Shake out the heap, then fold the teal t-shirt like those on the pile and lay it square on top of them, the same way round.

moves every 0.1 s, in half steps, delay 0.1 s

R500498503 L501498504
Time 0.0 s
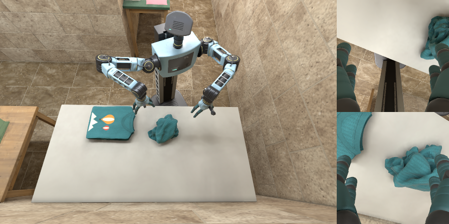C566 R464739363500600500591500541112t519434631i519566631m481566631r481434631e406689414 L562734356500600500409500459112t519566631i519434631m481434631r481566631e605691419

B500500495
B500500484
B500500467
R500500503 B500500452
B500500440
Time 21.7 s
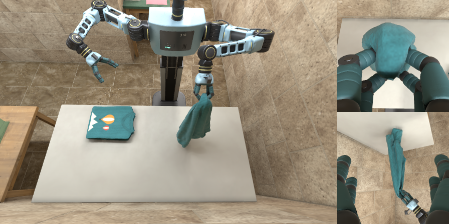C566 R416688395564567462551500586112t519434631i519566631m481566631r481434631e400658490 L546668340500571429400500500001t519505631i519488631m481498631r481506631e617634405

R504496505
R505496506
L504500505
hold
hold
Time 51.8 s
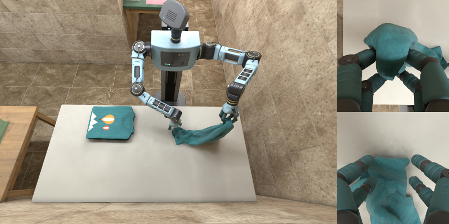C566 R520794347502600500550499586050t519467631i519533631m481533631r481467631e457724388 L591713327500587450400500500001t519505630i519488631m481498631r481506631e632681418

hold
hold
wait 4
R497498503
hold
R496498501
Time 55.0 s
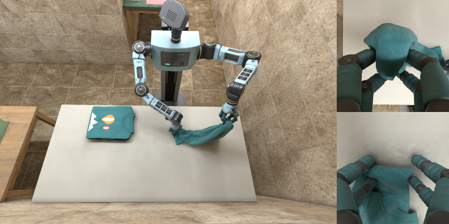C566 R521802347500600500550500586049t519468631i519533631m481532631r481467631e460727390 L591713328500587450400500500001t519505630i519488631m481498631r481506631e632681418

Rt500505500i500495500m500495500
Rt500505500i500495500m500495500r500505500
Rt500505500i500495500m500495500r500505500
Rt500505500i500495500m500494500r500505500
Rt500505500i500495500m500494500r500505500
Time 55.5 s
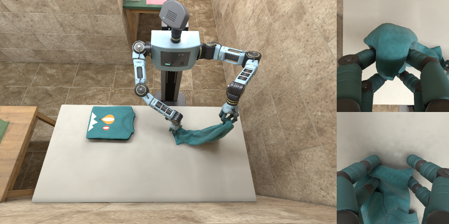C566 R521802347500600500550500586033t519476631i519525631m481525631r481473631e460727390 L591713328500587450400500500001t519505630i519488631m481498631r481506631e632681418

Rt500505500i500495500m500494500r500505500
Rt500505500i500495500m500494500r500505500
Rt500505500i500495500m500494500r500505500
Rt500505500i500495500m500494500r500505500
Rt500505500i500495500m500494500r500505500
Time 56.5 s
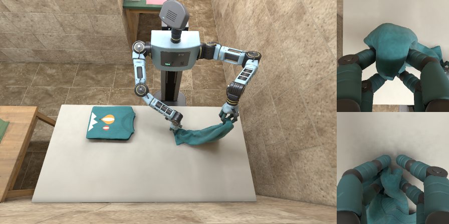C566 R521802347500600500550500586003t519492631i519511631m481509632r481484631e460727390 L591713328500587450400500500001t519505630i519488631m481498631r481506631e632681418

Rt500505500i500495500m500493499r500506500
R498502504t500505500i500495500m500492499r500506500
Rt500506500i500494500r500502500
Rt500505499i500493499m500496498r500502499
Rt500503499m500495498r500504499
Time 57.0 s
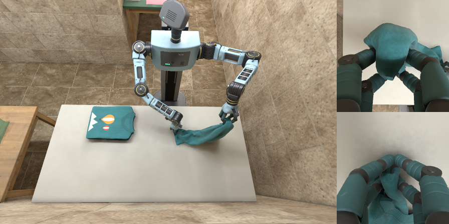C566 R521802347500600500550500586000t519496633i519508633m481506633r481484632e460726390 L591713328500587450400500500001t519505630i519488631m481498631r481506631e632681418

Rt500512494i500482491m500482491r500518493
Rt500525484i500464474m500463474r500538478
Rt500536470i500452451m500452450r500551455
Rt500539463i500450439m500450437r500553444
Rt500538464m500450437
Rt500537465
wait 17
R498484501
R498466501
R497450500
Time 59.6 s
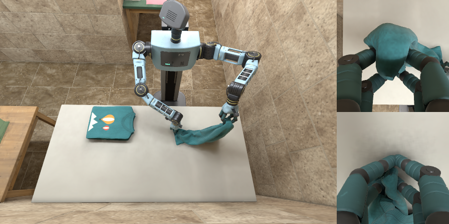C566 R521800347500600500550500586000t519499630i519507633m481504632r481486632e460726389 L591713327500587450400500500001t519505630i519488631m481498631r481506631e632681418

R497444500
R497444500
R496440501 L498496504
R487428500499500498500 L500490503500504500500
R479412500496502495500 L501482502497506500500
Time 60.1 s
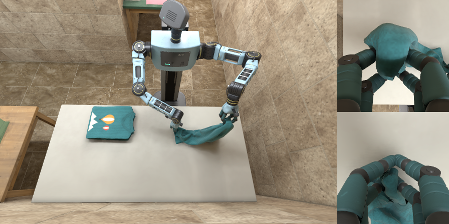C566 R520788346500600500550500586000t519499630i519507633m481504632r481486632e456721387 L591713328500587450400500501001t519505630i519488631m481498631r481506631e632681418

R470400499495504494500 L501474502497508500500
R466394500495504491500 L503472503497510500500
R466392500495506491500 L503472503497510500500
R466392500495506491500 L503472503497510500500
R469394500495506491500 L503472503497510500500
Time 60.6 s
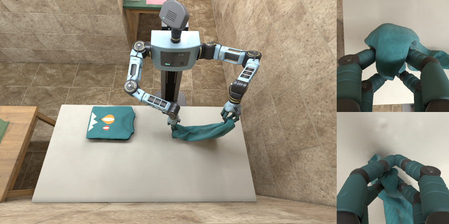C566 R515767346506600496553501585000t519499630i519507633m481504632r481486632e445713386 L592708327496586449400500507001t519505630i519488631m481498631r481506631e632681419

R469394500495504491500 L504472502497510500500
R469394500495504491500 L504472502497510500500
R466394500496504493500 L503472503497510500500
R466394500496506493500 L503472503498510501500
R466392500495506491500 L505472503498510501500
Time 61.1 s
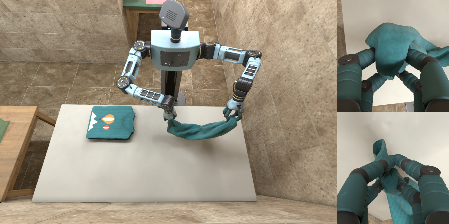C566 R508745345512599492556501583000t519499630i519507633m481504632r481486632e436705387 L593703327493585448401500515001t519505630i519488631m481498631r481506631e633680419

R462396499495506491500 L505468503497510500500
R458400497494504490500 L505462506497512500500
R455402497494504490500 L507458508497512500500
R455404497494504490500 L507454508497514500500
R454404495492504491500 L507454508497514500500
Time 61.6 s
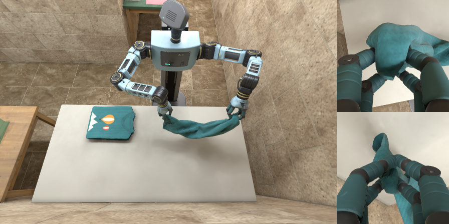C566 R501724344518597487559500581000t519499630i519507633m481504632r481486632e429698389 L594696328488584448403500523001t519505630i519488631m481498631r481506631e633679420

R455404494492504491500 L508454506497514500500
R455404494491504489500 L507456508496512501500
R455404494491506489500 L507456508496512501500
R454404495491506489500 L507456508497512503500
R454404495492504491500 L508454506497514500500
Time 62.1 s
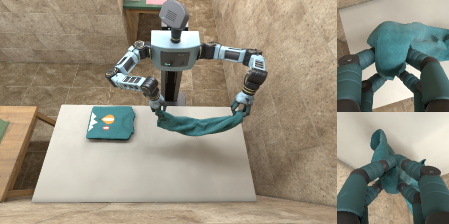C566 R492705342525595480561501579000t519499630i519507633m481504632r481486632e424691392 L596687329482583447405500532001t519505631i519488631m481498631r481506631e632677420

R454404495494504490500e483454517 L508454506497514500500
R454406495494504490500e483450520 L508454506497514500500
R454406495491504489500 L507454508497512500500
R456410495491504489500 L507458508498512501500
R467434499493504492500 L505468506
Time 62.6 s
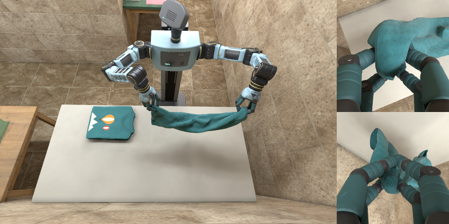C566 R483685340531592474563500577000t519499630i519507633m481504632r481486632e421682396 L598678329477582448409500540001t519505631i519488631m481498631r481506631e631675419

R482464500
hold
L500498503
R500498503
hold
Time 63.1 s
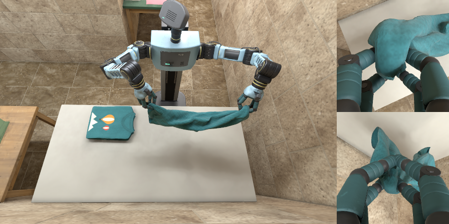C566 R481681340532591473564500577000t519499630i519507633m481504632r481486632e421680396 L598676330476582448409500542001t519505631i519488631m481498631r481506631e630674419

hold
R498498504
R498498504 L498498504
hold
hold
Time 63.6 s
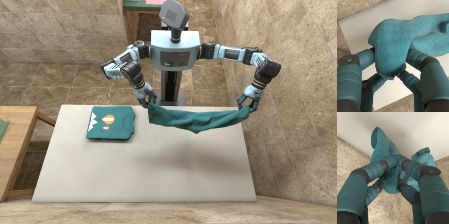C566 R481681340532591473564500577000t519499630i519507633m481504632r481486632e421680396 L598676330476582448409500542001t519505631i519488631m481498631r481506631e630674419

R498498504 L498496504
R498492504 L498490504e498488501
R498482504e502482499 L498480504e498478501
R498468504e502468499 L498466504e498464501
R498454504e502456499 L498454504e499454498
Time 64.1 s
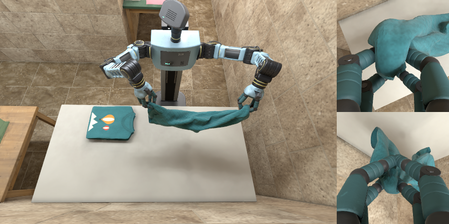C566 R481679340532591473564500577000t519499630i519507633m481504632r481486632e421678396 L598673330476582448409500542001t519505631i519488631m481498631r481506631e630671419

R498440504e504444499 L498440504e497444497
R498430501e507436496 L497430503e493438495
R498430501e506436498 L497430503e493436495
R498436501e504440499 L497434503e496438495
R498438504e502440499 L498436504e497440497
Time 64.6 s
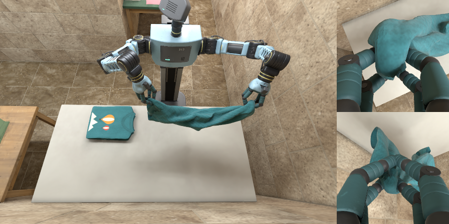C566 R481666340532591473564500577000t519499630i519507633m481504632r481486632e422666396 L598660330476582448409500542001t519505631i519488631m481498631r481506631e629659419

R498440504e502442499 L500438503e499440498
R498440504e502442499 L500440503e499440498
R498440504e502442499 L498440504e499442498
R498442504e502442499 L498442504e499444498
R498442504e502444499 L498442504e497444497
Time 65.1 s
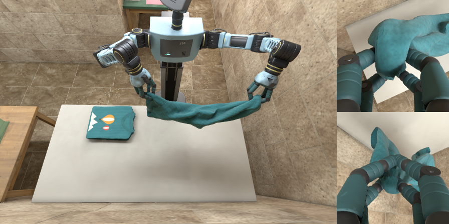C566 R481653340532591473564500577000t519499630i519507633m481504632r481486632e422653396 L598648330476582448409500542001t519505631i519488631m481498631r481506631e629647419

R497444503e502444499 L498444504e497444497
R497444503t500536466e502446499 L497444503e497446497
R497444503e502446499 L497444503e497446497
R498444504e502446499 L498444504e499446498
R498444504e502446499 L500442503e499444498
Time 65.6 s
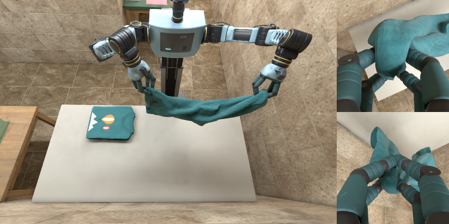C566 R481642340532591473564500577000t519499630i519507633m481504632r481486632e422642396 L598637330476582448409500542001t519505631i519488631m481498631r481506631e629635419

R498444504e502444499 L500442503e499444498
R498450504e499448498 L498448504e502446499
R498460504e497454500 L498458504e503454500
R500472503e497470500 L498472504e502470499
Le500484500
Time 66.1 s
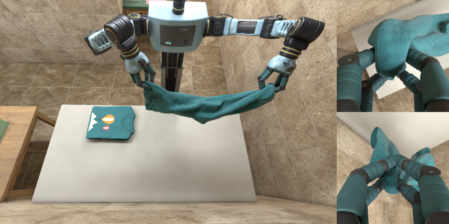C566 R481633340532591473564500577000t519499630i519507633m481504632r481486632e421632396 L598627330476582448409500542001t519505631i519488631m481498631r481506631e630625419

hold
hold
R497498503
hold
hold
hold
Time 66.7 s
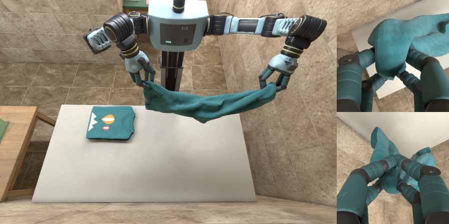C566 R481632340532591473564500577000t519499630i519507633m481504632r481486632e421632396 L598627330476582448409500542001t519505631i519488631m481498631r481506631e630625419

hold
hold
hold
hold
hold
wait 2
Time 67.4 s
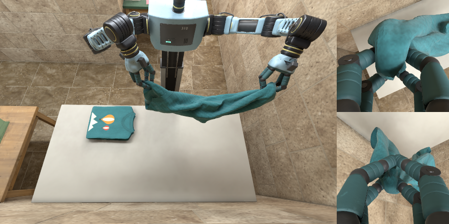C566 R481632340532591473564500577000t519499630i519507633m481504632r481486632e421632396 L598627330476582448409500542001t519505631i519488631m481498631r481506631e630625419

hold
R498498504
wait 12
R508476503496502495500 L495500504502502499500t499464468i500550448m500546444r500452444
R518456503493504492500 L493502504503502497500t499480486i500537473m500533471r500465471
R528438502489506491500 L491502505507504496500t500514501i500500498m500499497r500500497
R531432502488506489500 L490502506507504496500t500545501i500462501m500455501r500544500
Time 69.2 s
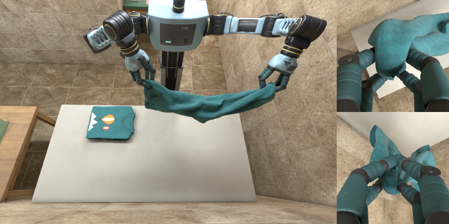C566 R482628340534589471565500576000t519499630i519507633m481504632r481486632e423629396 L597627330476583450410500543002t519506630i519488631m481497631r481506631e629624419

R531430502488506489500 L490502506509504495500t500550500i500454500m500451501r500546500
R531432502488506489500 L490502506507502496500i500458498
R531432502490506488500 L490502506509502495500t500512498i500482498
R531432502490506488500 L490502506509502495500t499500500i500496499
R528430502490506488500r500553444 L491502505509504495500t500497500
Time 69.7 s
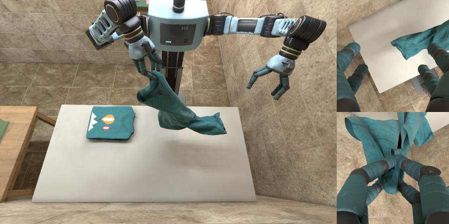C566 R489614339539584463568501573000t519499630i519507633m481504632r481486632e429622396 L596628331478587455411500545094t519556631i519445631m481449632r481551631e627623416

R530430504488506489500 L491502505507504496500t500498500i500502500
R531430502488506489500 L490502506506504495500r500501500
R531432502487506488500 L490502506506502495500
R531432502487506488500 L490502506509502495500
R531432502487506488500 L490502506509502495500
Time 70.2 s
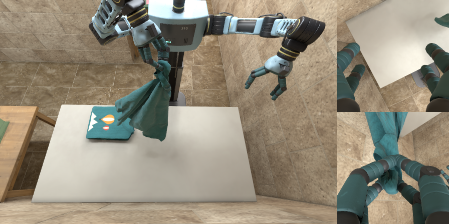C566 R496600339543578455571501570000t519499630i519507633m481504632r481486632e435615397 L594629331480590460412501547090t519553631i519447631m481448632r481553631e625621414

R531432502488506489500 L488502505507504496500
R531432502488506489500 L491502505507504496500
R531432502488506489500 L491502505507504496500
R531430502488506489500 L490502506509502495500
R530432504488506489500 L490502506509502495500
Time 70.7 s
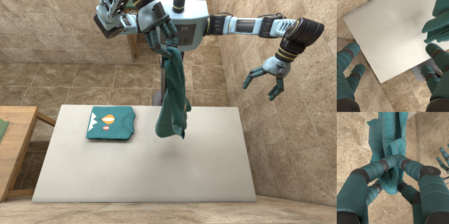C566 R503586338547571447574501567000t519499630i519507633m481504632r481486632e444607399 L593630332481592466413500549090t519553631i519447631m481448632r481553631e622620412

R528432502487506488500 L488502505509502495500
R528432502487506488500 L488502505507504496500
R528436502490506488500 L488502505507504496500
R520452504492504491500m500451438
hold
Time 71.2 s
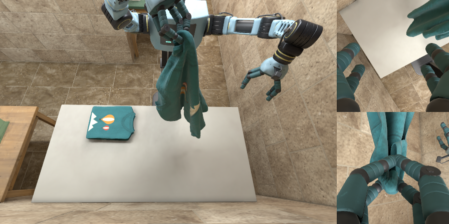C566 R510573338550563441576500565000t519499630i519507633m481504632r481486632e454600404 L591630332483595472414500551090t519553631i519447631m481448632r481553631e619619410

L497500505
R497496503
hold
hold
hold
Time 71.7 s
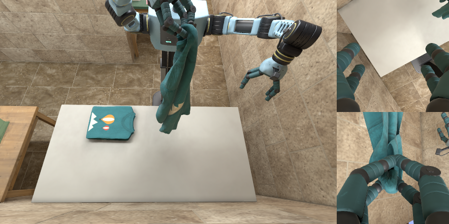C566 R511571338550562440577500564000t519499630i519507633m481504632r481486632e455600405 L591631332484595473414500551090t519553631i519447631m481448632r481553631e619619410

L505514525489504509500
L511530543479508518500
L515544561471510528500
L519546568468512530500
L519548571466514531500
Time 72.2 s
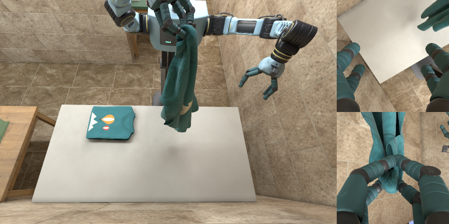C566 R510571337551562440577500564000t519499630i519507633m481504632r481486632e454600405 L592636338474589463416498554090t519553631i519447631m481448632r481553631e633628421

L516548568466514531500
L513550568466514531500
L512550566468514533500
L512550566468514533500
L515550566468514533500
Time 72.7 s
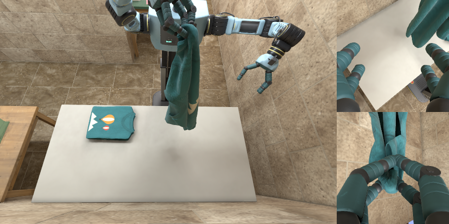C566 R511571338551562440577500564000t519499630i519507633m481504632r481486632e454600405 L596646351452570448423494563090t519553631i519447631m481448632r481553631e644645446

L515550566466512531500
L515550566466512531500e485568618
L515550566468514530500
L515550564468514530500
L515552564468514530500
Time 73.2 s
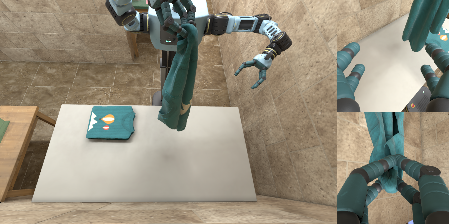C566 R511571338550562440577500564000t519499630i519507633m481504632r481486632e455600405 L599655364434544439430493571090t519553631i519447631m481448632r481553631e641659471

L514552562466514531500
L514550562466514531500
L514550562466514531500e448580550
L514550562466512531500
L511548559468512527500
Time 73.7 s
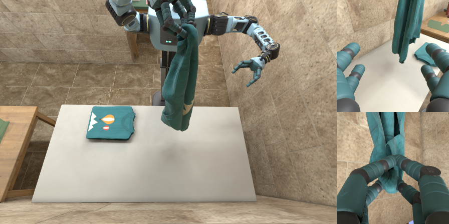C566 R511571338550562440577500564000t519499630i519507633m481504632r481486632e455600405 L602666376422513439438496579090t519553631i519447631m481448632r481553631e631674485

L505534543477510520500
L501518526
hold
hold
L497498503500500500500
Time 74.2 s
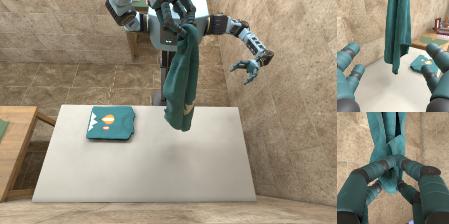C566 R511571338550562440577500564000t519499630i519507633m481504632r481486632e455600405 L604671382418497442442500582090t519553631i519447631m481448632r481553631e626680487

hold
hold
hold
hold
hold
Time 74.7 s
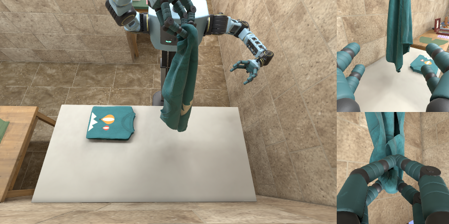C566 R511571338550562440577500564000t519499630i519507633m481504632r481486632e455600405 L604671382418497442442500582090t519553631i519447631m481448632r481553631e626681487

hold
hold
hold
hold
hold
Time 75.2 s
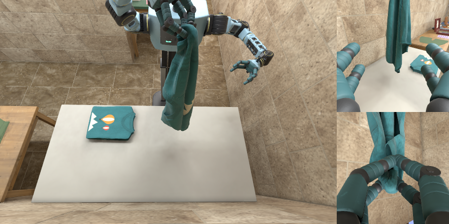C566 R511571338550562440577500564000t519499630i519507633m481504632r481486632e455600405 L604671382418497442442500582090t519553631i519447631m481448632r481553631e626681487

hold
hold
hold
hold
hold
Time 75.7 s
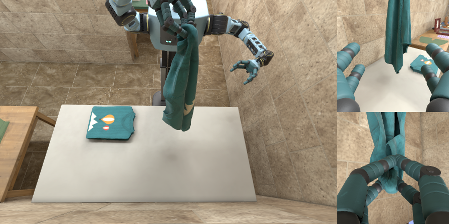C566 R511571338550562440577500564000t519499630i519507633m481504632r481486632e455600405 L604671382418497442442500582090t519553631i519447631m481448632r481553631e626681487

hold
hold
hold
hold
hold
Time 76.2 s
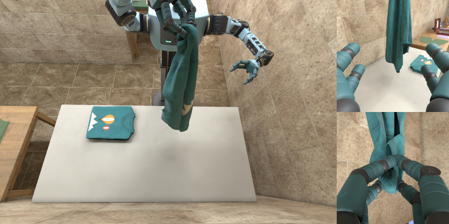C566 R511571338550562440577500564000t519499630i519507633m481504632r481486632e455600405 L604671382418497442442500582090t519553631i519447631m481448632r481553631e626681487

hold
hold
hold
hold
hold
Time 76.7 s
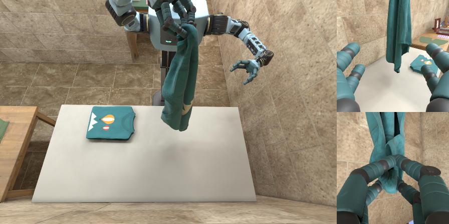C566 R511571338550562440577500564000t519499630i519507633m481504632r481486632e455600405 L604671382418497442442500582090t519553631i519447631m481448632r481553631e626681487

hold
hold
hold
hold
hold
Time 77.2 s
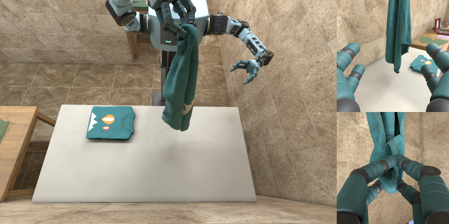C566 R511571338550562440577500564000t519499630i519507633m481504632r481486632e455600405 L604671382418497442442500582090t519553631i519447631m481448632r481553631e626681487

hold
hold
hold
hold
hold
